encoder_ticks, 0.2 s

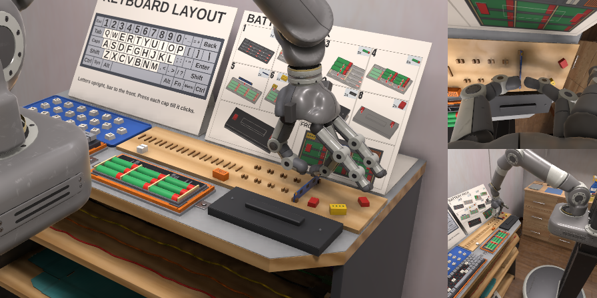R joints -13 58 -31 90 19 46 50, 655 -124 50, 0 -12 -99, -2 -99 12, 5, tips 0 -15 158, 30 125 156, 0 13 160, -30 124 157. Torso joints 830. Base. Camera -289 -550 589, 76 49 -43, 55 -83 2
1898,2712,1693,3070,2265,2572,2616,5,0,-15,158,30,125,156,0,13,160,-30,124,157,830,0,0,2048

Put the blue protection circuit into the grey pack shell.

1902,2723,1698,3066,2272,2562,2617,5,0,-15,158,30,125,156,0,13,160,-30,125,157,829,0,0,2048
